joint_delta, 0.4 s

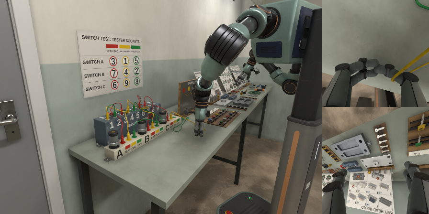R joints -3 11 138 1 -110 -92, 428 -293 223, 42 -15 -89, -6 98 -19, 126, tips 0 -75 146, 12 74 147, -12 74 147. L joints -54 65 125 39 -60 165, 195 385 31, -1 0 -100, 61 -79 0, 0, tips 0 6 128, 12 -2 130, -12 -2 130. Torso joints 822. Base. Camera -403 1020 420, 80 -54 -28, -56 -83 1

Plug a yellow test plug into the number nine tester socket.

Ri500500500m500500500 L517481498502482483548t500532511i500469510m500469510 B500500500
